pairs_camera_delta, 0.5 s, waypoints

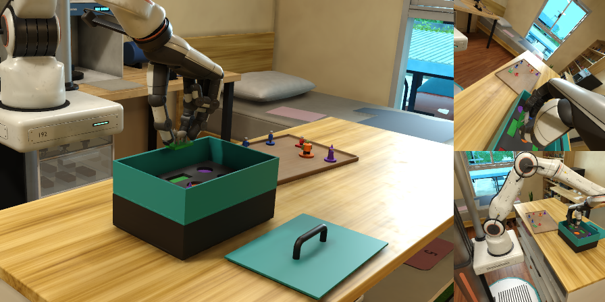R -88 -38 1054, -3 94 33, 65 -24 73, 32, tips 21 38 177, 34 93 179, 9 89 178, -14 58 87, -30 57 79. Base. Camera 1314, 6 -95 -31

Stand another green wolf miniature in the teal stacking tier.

position x=-3 y=+29 z=+8 rotation rx=-1.5 ry=+3.7 rz=-6.4 grip=-15 thumb thumb_x=+1 thumb_y=+5 thumb_z=-1 index index_x=-1 index_y=-5 index_z=-1 middle middle_x=+0 middle_y=-1 middle_z=+0 ring ring_x=+0 ring_y=+0 ring_z=+0 little little_x=+1 little_y=+0 little_z=+1 | base forward=+0 left=+0 turn_left=+0.0
